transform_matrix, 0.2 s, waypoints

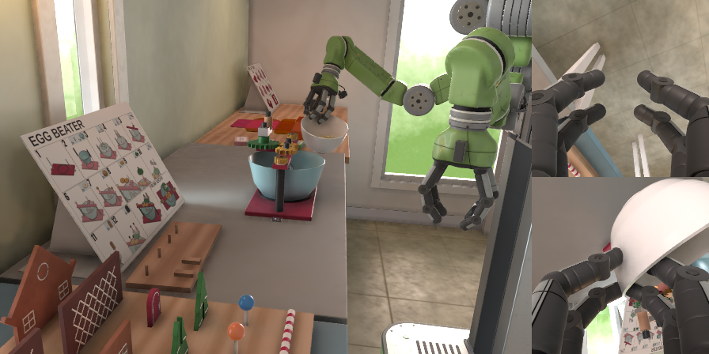R 518 -172 1003, 26 45 -86, -67 72 17, 0, tips 19 -3 144, 18 12 146, -18 10 147, -18 -3 144. L 243 555 984, 0 0 -100, -91 41 0, 29, tips 19 22 147, 18 -22 147, -18 -22 147, -18 22 146. Base. Camera 451 1302 1269, 14 -94 -31, -99 -16 3
right matrix: -0.697 -0.668 0.263 0.518 -0.525 0.724 0.447 -0.172 -0.488 0.173 -0.855 1.003; gripper: 0.000; thumb: 0.019 -0.003 0.144; index: 0.018 0.012 0.146; middle: -0.018 0.010 0.147; ring: -0.018 -0.003 0.144
left matrix: -0.412 -0.911 -0.004 0.243 -0.911 0.412 -0.003 0.555 0.004 0.002 -1.000 0.984; gripper: 0.029; thumb: 0.019 0.022 0.147; index: 0.018 -0.022 0.147; middle: -0.018 -0.022 0.147; ring: -0.018 0.022 0.146
base: 0.000 0.000 0.000

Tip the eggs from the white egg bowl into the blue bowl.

right matrix: -0.797 -0.506 0.329 0.507 -0.391 0.848 0.358 -0.147 -0.461 0.157 -0.874 1.021; thumb: 0.018 0.020 0.129; index: 0.018 -0.025 0.121; middle: -0.018 -0.031 0.116; ring: -0.018 0.029 0.121
left matrix: -0.413 -0.911 -0.003 0.243 -0.911 0.413 -0.003 0.555 0.004 0.001 -1.000 0.984; index: 0.018 -0.021 0.147; middle: -0.018 -0.021 0.146
